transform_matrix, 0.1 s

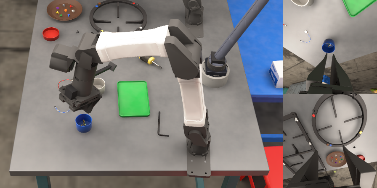R 399 -296 127, 2 -1 -100, 2 100 -1, 75. L 400 250 87, 17 17 -97, -74 67 -1, 16. Camera 257 1130 1175, -1 -66 -75, -100 -5 6
right matrix: -1.000 0.015 0.019 0.399 0.015 1.000 -0.013 -0.296 -0.019 -0.012 -1.000 0.127; gripper: 0.075
left matrix: -0.650 -0.740 0.174 0.400 -0.720 0.673 0.170 0.250 -0.243 -0.014 -0.970 0.087; gripper: 0.016

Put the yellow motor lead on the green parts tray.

left matrix: -0.610 -0.772 0.182 0.404 -0.750 0.636 0.184 0.250 -0.257 -0.024 -0.966 0.083
